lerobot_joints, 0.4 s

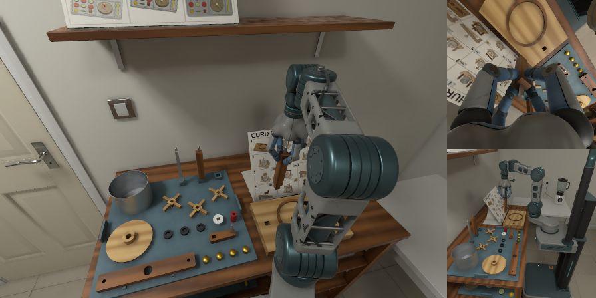R joints 33 -15 -8 97 -6 90 -101, 477 -170 278, 1 0 -100, 2 100 0, 22, tips 0 -21 156, 21 0 157, 0 20 157, -20 0 157. Torso joints 584. Base. Head -13 38. Camera 24 143 709, 77 -18 -62, -23 -97 0
{"j1.pos": 33.0, "j2.pos": -15.4, "j3.pos": -7.6, "j4.pos": 97.0, "j5.pos": -5.7, "j6.pos": 90.1, "j7.pos": -100.9, "grip.pos": 14, "thumb_x.pos": 0.0, "thumb_y.pos": -20.8, "thumb_z.pos": 156.4, "index_x.pos": 20.9, "index_y.pos": 0.0, "index_z.pos": 156.9, "middle_x.pos": 0.0, "middle_y.pos": 20.1, "middle_z.pos": 157.0, "ring_x.pos": -20.1, "ring_y.pos": 0.0, "ring_z.pos": 157.0, "t1.pos": 583.8, "forward.pos": 0.0, "left.pos": 0.0, "turn_left.pos": 0.0, "pan.pos": -13.1, "tilt.pos": 38.0}

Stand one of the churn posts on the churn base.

{"j1.pos": 43.9, "j2.pos": -13.2, "j3.pos": -7.3, "j4.pos": 99.6, "j5.pos": -4.7, "j6.pos": 87.5, "j7.pos": -114.4, "grip.pos": 5, "thumb_x.pos": 0.0, "thumb_y.pos": -7.3, "thumb_z.pos": 149.6, "index_x.pos": -0.8, "index_y.pos": 0.0, "index_z.pos": 144.8, "middle_x.pos": 0.0, "middle_y.pos": -1.6, "middle_z.pos": 144.8, "ring_x.pos": 1.6, "ring_y.pos": 0.0, "ring_z.pos": 144.8, "t1.pos": 583.8, "forward.pos": 0.2, "left.pos": 0.0, "turn_left.pos": 0.0, "pan.pos": -12.9, "tilt.pos": 38.0}
